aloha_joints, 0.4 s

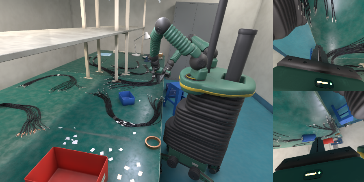R joints 46 70 43 119 35 28 -144, 405 -9 868, 0 87 -50, -100 0 0, 1. L joints 34 48 51 125 -18 18 -68, 407 8 891, 0 -50 -87, 100 0 0, 7. Torso joints 653. Base. Camera -143 1218 1362, 49 -77 -41, -83 -56 6
[0.592, 0.832, 0.891, 2.178, -0.308, 0.318, -1.192, 0.06, 0.812, 1.216, 0.756, 2.072, 0.609, 0.485, -2.508, 0.01, 0.653, 0.000, 0.000, 0.000]

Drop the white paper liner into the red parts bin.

[0.633, 0.812, 0.923, 2.187, -0.298, 0.345, -1.202, 0.08, 0.812, 1.216, 0.756, 2.072, 0.609, 0.484, -2.509, 0.00, 0.653, 0.000, 0.000, 0.000]
